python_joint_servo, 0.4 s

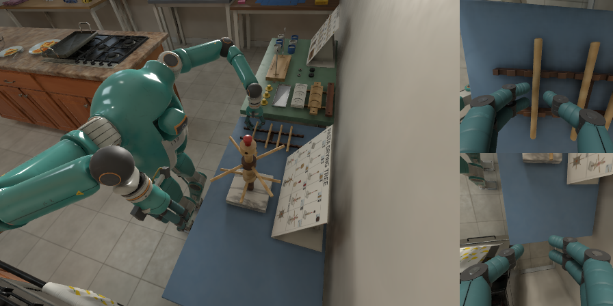R joints 133 109 -102 116 109 -92 33, 367 -400 379, 18 1 -98, 98 0 18, 34, tips 0 -26 146, 12 25 146, -12 25 147. L joints 64 74 -73 109 -101 70 51, 410 308 53, 0 -1 -100, 100 1 0, 18, tips 0 18 145, 12 -17 146, -12 -17 146. Torso joints 477. Base. Camera 624 -547 902, -27 58 -77, 95 30 -10
right.servo_j([2.318, 1.895, -1.784, 2.029, 1.897, -1.601, 0.573])
right.gripper.move(0.034)
right.move_thumb(0.000, -0.026, 0.146)
right.move_index(0.012, 0.025, 0.146)
right.move_middle(-0.012, 0.025, 0.147)
left.servo_j([1.116, 1.300, -1.266, 1.907, -1.758, 1.227, 0.892])
left.gripper.move(0.018)
left.move_thumb(0.000, 0.018, 0.145)
left.move_index(0.012, -0.017, 0.146)
left.move_middle(-0.012, -0.017, 0.146)
torso.move(0.477)
base.move(0.000, 0.000, 0.000)

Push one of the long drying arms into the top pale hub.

right.gripper.move(0.033)
right.move_index(0.012, 0.024, 0.146)
right.move_middle(-0.012, 0.024, 0.147)
left.servo_j([1.081, 1.248, -1.286, 1.869, -1.810, 1.195, 0.900])
left.move_thumb(0.000, 0.018, 0.146)
